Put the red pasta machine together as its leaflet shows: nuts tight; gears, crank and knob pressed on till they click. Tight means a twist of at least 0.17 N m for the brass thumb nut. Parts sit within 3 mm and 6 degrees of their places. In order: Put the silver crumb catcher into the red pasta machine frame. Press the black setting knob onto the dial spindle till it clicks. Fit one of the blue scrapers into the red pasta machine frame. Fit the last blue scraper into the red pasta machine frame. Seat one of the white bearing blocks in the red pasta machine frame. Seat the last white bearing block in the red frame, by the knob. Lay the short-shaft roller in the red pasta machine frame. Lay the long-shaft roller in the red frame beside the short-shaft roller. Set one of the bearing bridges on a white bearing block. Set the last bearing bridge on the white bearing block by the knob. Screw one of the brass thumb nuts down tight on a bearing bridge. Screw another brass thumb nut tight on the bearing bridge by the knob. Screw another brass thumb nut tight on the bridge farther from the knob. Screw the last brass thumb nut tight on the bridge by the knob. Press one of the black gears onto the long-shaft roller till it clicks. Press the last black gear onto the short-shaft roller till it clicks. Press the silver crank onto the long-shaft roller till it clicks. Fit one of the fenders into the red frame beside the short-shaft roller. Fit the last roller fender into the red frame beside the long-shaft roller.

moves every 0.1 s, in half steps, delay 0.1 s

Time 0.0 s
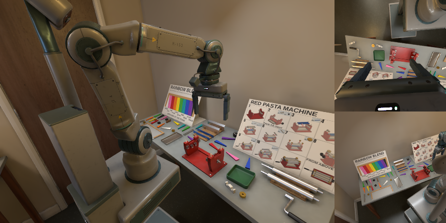C523 R534572389500600500424500565110e452498358

hold
B496500505
B487500519
B474499539
R497498499 B462498556
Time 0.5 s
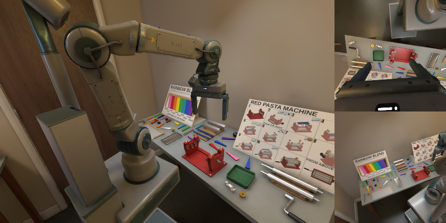C523 R532572389500600500422500563110e451498357

B455497566
B453497567
B456497563
B463498551
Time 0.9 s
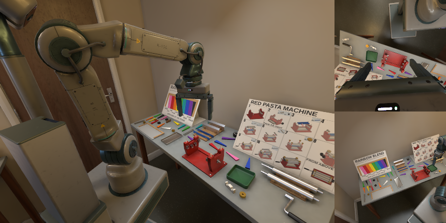C523 R517572390500600500412500547110e445498345

B475499536
B488500516
hold
R503502501
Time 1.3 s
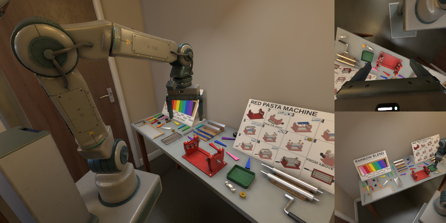C523 R510572389500600500408500539110e442498336

hold
R499500498
hold
hold
hold
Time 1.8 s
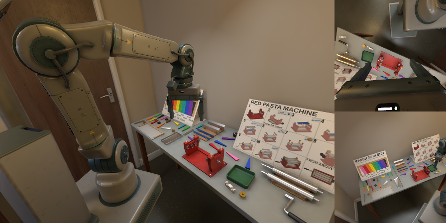C523 R511572389500600500408500540110e442498336

R498510514500502500500
R493522537500506500500
R487544570500512500500
R482562597500516500460
R479576614500518500460
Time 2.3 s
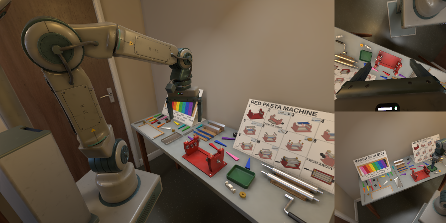C523 R509576396500600501410500543110e443496342

R479580619500520500460
R479582619500520500460
R479582619502520499500
R479582619502520499500
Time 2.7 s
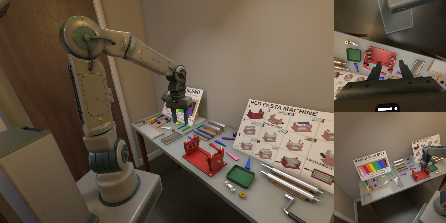C523 R505592419500600499417500555034e444493370

R479584619502520499500
R481588618502520499500
R480590616502520499500
R480592611502518499500
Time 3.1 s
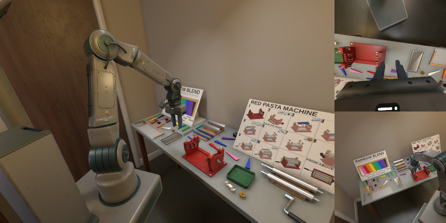C523 R500610443500600499425501566030e443500400

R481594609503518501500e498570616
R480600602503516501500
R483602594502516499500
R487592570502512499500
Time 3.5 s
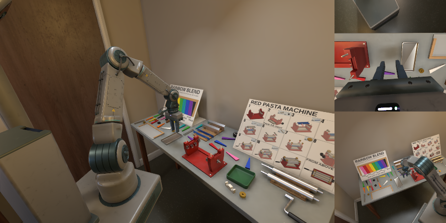C523 R496629465500600499434500575030e443514424

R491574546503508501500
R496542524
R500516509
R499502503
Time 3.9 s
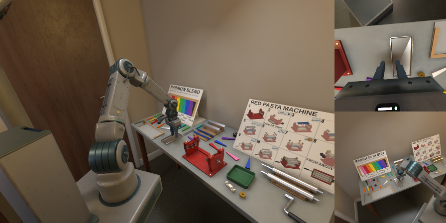C523 R494644475500600500439500579030e445525436

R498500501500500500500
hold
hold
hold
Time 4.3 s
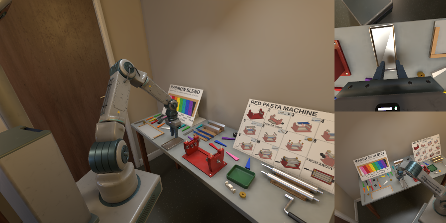C523 R494645476500600500439500579030e445525436

R503500479
R504500456500498500500
R506500437500496500500
R506500437
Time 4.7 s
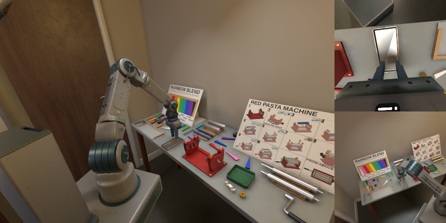C523 R494645472500600500439500579030e446523434

R505500455
R501500479
R500500496
hold
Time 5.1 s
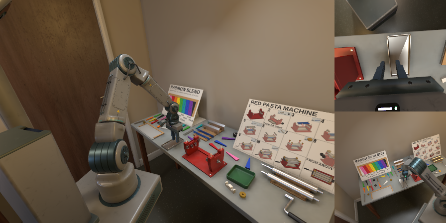C523 R495645463500600500438500578030e448520430

hold
R500506496
R499516494
R498526492
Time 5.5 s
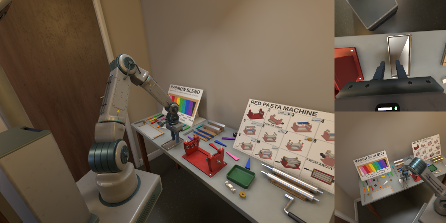C523 R495646462500600500438500578030e448520431

R498532492499498498500
R500528496
R499520498500500500500
hold
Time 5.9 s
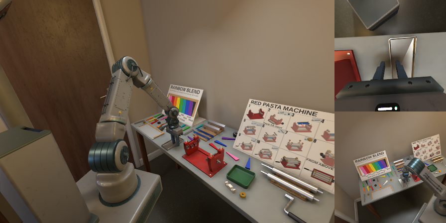C523 R495651461501600499437501578030e450522433

hold
hold
R500500500
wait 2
R498500501
R497500504
hold
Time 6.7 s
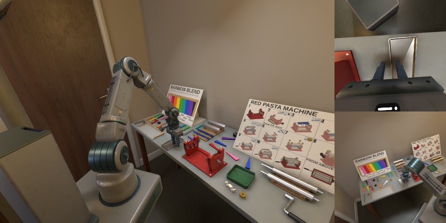C523 R495652461500600500438501578030e450523433

R498500501500500500470
R500500500
hold
hold
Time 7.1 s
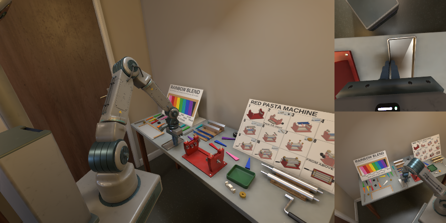C523 R494652461500600500438501578002e450523433

R500496500
R500484500
R500468500
R501456497e478478482
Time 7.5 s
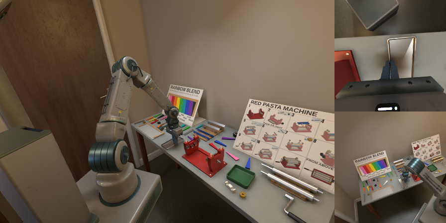C523 R494651461500600499438501578002e450522433

R501444493500504500500
R500418482500514500500
R502392466500524500500
R501384442500540500500
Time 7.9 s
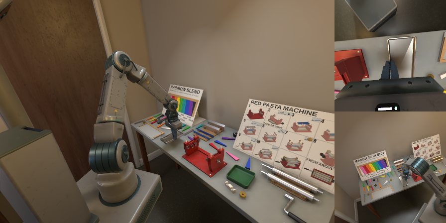C523 R495636459501600500443500582002e445516427

R503394423500554500500
R505416403498570501500
R507438388498580501500e478456415
R508466381498588501500e484468430
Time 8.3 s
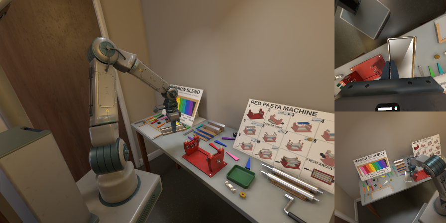C523 R496616442500600500480500598002e438503408

R510492382500590500500e492478446
R514522385500590500500
R518546389498586501500
R521574404498578501500
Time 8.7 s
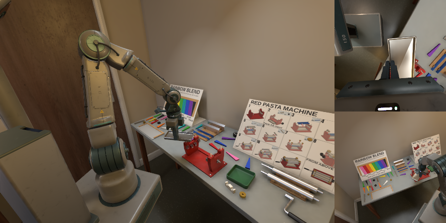C523 R498616419500600501541499591002e437498397

R525594422499568498500
R527610445499552498500
R527614467499536498500
R520594486500518500500
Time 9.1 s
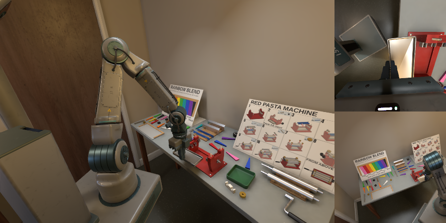C523 R503636404500600500576501565002e450505410

R514564496502508499500
R505530502
hold
R501500502
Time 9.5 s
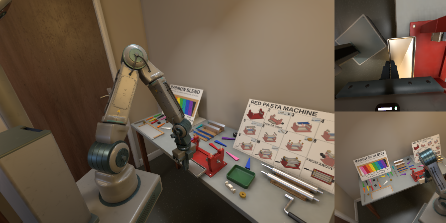C523 R506648403500600500580500560002e465513417

hold
hold
hold
hold
R504502505
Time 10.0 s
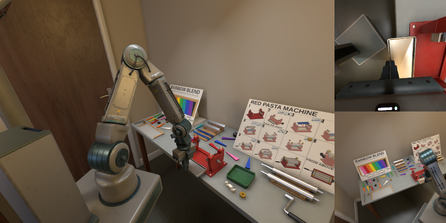C523 R506648403500600500580500560002e465513417

R510504511502500499500
R519506517504502498500
R528506522
R537504527e506522526
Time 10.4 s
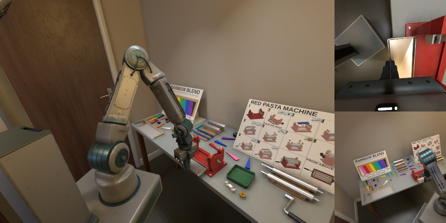C523 R508649406500600502580499560002e466514417

R541502529
R541500531
R543500530
R543502530
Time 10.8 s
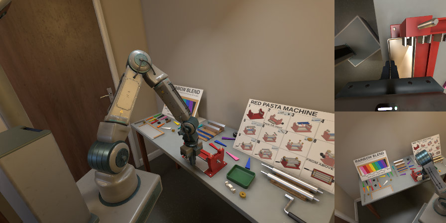C523 R516650412500600502580499560002e467519423

R541502529
R530502521
R518502514
R507502506
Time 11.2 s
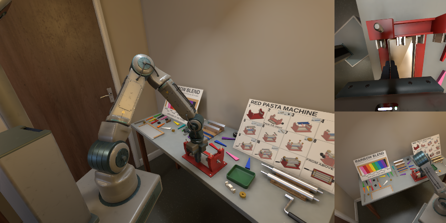C523 R523650417501600501580499560002e469523427

hold
hold
R502502504502500499511
hold
R501502502
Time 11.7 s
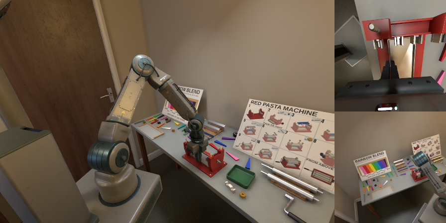C523 R524650417501600501580499560002e469523427

hold
hold
hold
R500484500
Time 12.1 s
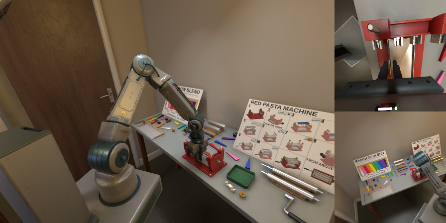C523 R524650418501600502580498560013e470523427

R502470499500498500500
R506462504501490502500
R511464510502476504500
R526458523504452505500
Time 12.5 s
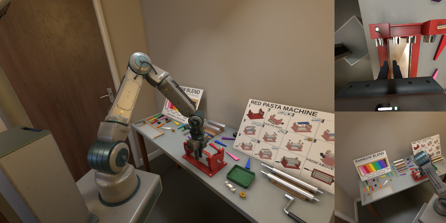C523 R525645418500600502577498563013e468521425

R537454531505428506539
R547458538504414509500e530502484
R549468539503408512500e539514495
R550478540503406512500e546524498
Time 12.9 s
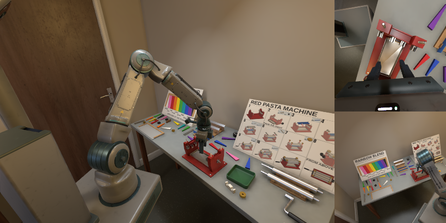C523 R533636425493600504536499593052e470519421

R550482540502408513500e547528500
R551486538499408512500e546534505
R551486538499408512500e545536510
R552490535496408511500
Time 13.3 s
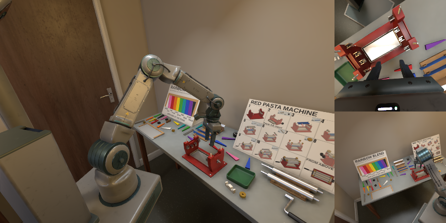C523 R543632433485599496471499596052e480524421

R552492535494408510500
R555494536493406508500
R555494536492406506500
R557496535491408504500
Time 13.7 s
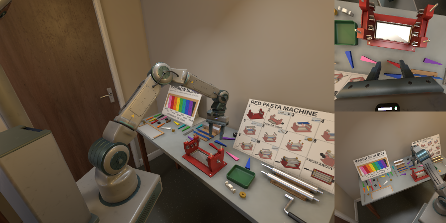C523 R554631441485597481418499558052e488533424

R557498537488408503500
R560500538487408502500
R561500540489406501500
R561502540490406498500e503530516
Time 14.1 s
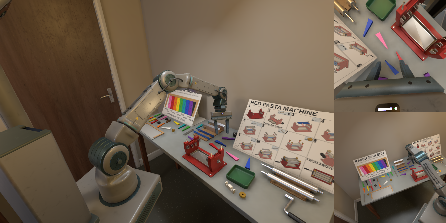C523 R566630448500595468400499496052e493542427

R564504541491406495500
R563506543490408494500
R564508545492408493500
R562512546493406490500
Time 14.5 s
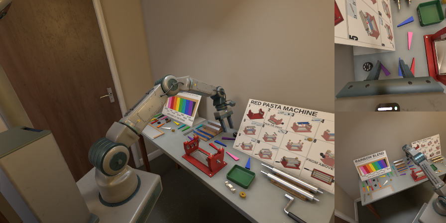C523 R578631457524592469423499436052e494548429

R561516549495406489500
R559522549497406488500
R556532549499410489500
R544538541502426490500
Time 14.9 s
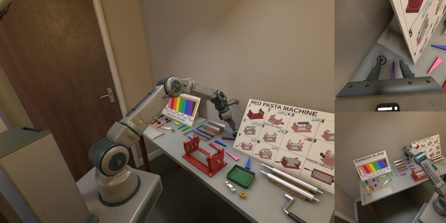C523 R590635467545589489479499402052e497548427

R530540530501448493500
R515530517503472496500
R505514506502488499500
R501502502
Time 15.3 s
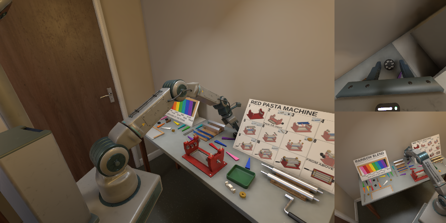C523 R596642473549587505511500401052e503551423

hold
hold
hold
hold
R498508501
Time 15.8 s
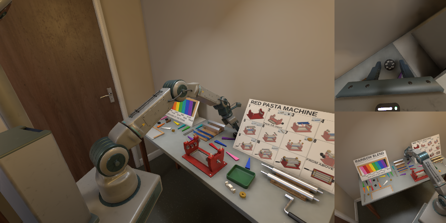C523 R596642473549587506512500401052e503552423

R499520503
R500536504
R500544504
R499540503
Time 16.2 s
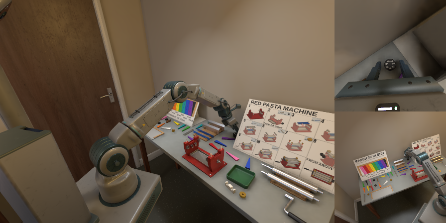C523 R596645473549587506512500401052e504554424

R498530501
R500516500
hold
hold
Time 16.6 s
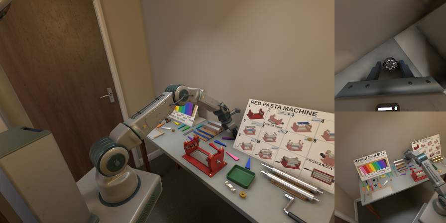C523 R596652474549587506512500401052e505558425

hold
hold
R500500500500500500460
R500500500500500500460
R500500500500500500460
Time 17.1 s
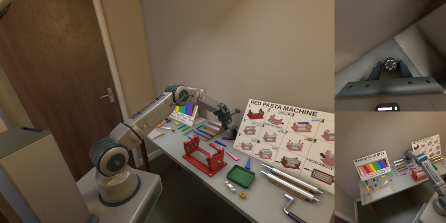C523 R596652474549587506512500401037e505558425

R500500500500500500490
R500492500500500500490
R500478500500500500490
R499460498
R498448496
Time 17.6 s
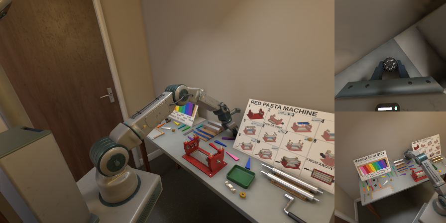C523 R596650474549587506512500401037e505557425

R495426489500504504500
R491396480498508510500e486440476
R483376464500512518500e489432463
R472376445500518529500e495434452
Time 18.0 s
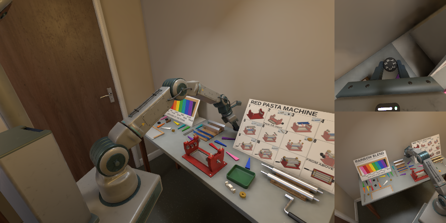C523 R595636471547588504509500400037e503548421

R462396421499526540500
R450414400503534552500
R439440385507538561500
R432462375511542566500
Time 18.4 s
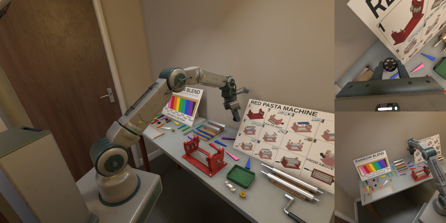C523 R588614457524597498492500400037e503536410

R431486373517544567500
R429504374524546568500
R429520379529546566500
R431530382532546562500
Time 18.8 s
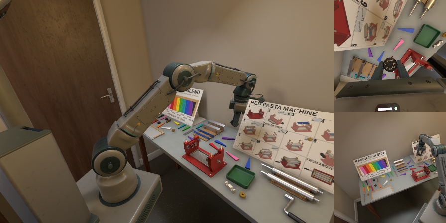C523 R575609431480598509462501407037e508531392

R432542390536544558500
R435552396542542555500e527520394
R439562405543540548500
R442574419540538543500
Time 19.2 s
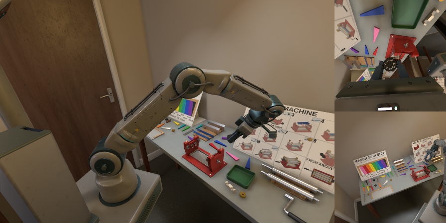C523 R561617409451577542436501423037e513531370

R451572444532530531500
R465560468522520518500
R480538490511510508500
R490520498
